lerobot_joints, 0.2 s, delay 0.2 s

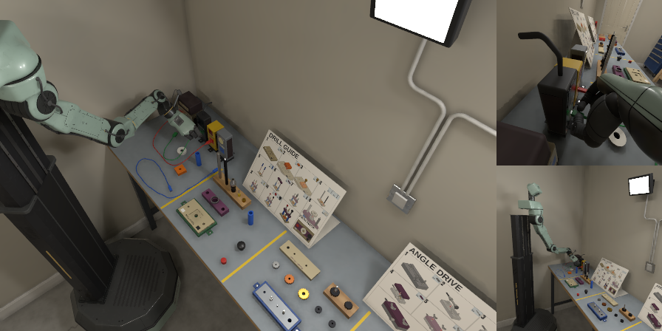R joints -73 27 54 -47 -86 139, 420 497 61, 38 27 -88, 62 -78 3, 1, tips 23 41 129, 24 68 133, 8 54 75, -14 52 67. Torso joints 825. Base. Camera 741 -776 1379, -4 63 -77, 100 6 0
{"j1.pos": -72.7, "j2.pos": 26.5, "j3.pos": 54.0, "j4.pos": -46.7, "j5.pos": -85.9, "j6.pos": 139.3, "grip.pos": 1, "thumb_x.pos": 22.6, "thumb_y.pos": 40.9, "thumb_z.pos": 129.3, "index_x.pos": 24.1, "index_y.pos": 68.2, "index_z.pos": 132.9, "middle_x.pos": 7.9, "middle_y.pos": 53.6, "middle_z.pos": 75.4, "ring_x.pos": -13.6, "ring_y.pos": 51.5, "ring_z.pos": 67.1, "t1.pos": 825.5, "forward.pos": 0.0, "left.pos": 0.0, "turn_left.pos": 0.0}

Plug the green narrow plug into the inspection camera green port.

{"j1.pos": -72.6, "j2.pos": 25.5, "j3.pos": 54.3, "j4.pos": -45.7, "j5.pos": -84.9, "j6.pos": 139.9, "grip.pos": 6, "thumb_x.pos": 22.6, "thumb_y.pos": 36.4, "thumb_z.pos": 129.2, "index_x.pos": 23.6, "index_y.pos": 73.7, "index_z.pos": 132.3, "middle_x.pos": 7.9, "middle_y.pos": 53.1, "middle_z.pos": 76.4, "ring_x.pos": -13.6, "ring_y.pos": 51.0, "ring_z.pos": 68.1, "t1.pos": 825.5, "forward.pos": -0.1, "left.pos": 0.0, "turn_left.pos": 0.0}
